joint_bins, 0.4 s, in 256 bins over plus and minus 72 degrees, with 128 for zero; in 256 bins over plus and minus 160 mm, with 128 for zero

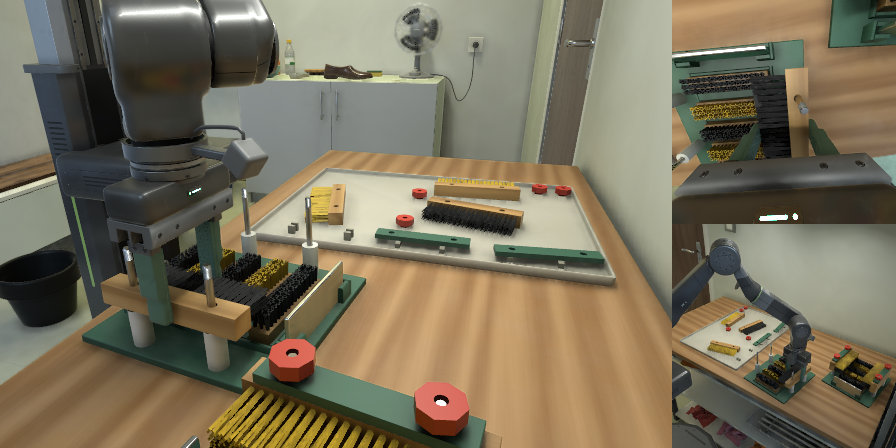R joints 46 56 70 -1 54 -40, 427 -472 68, -1 0 -100, -8 -100 0, 63. Torso joints 434. Base. Camera 693 -799 301, -30 88 -38, 95 32 -1

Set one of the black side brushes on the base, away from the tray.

128 128 128 128 127 128 173 128 128 128 128
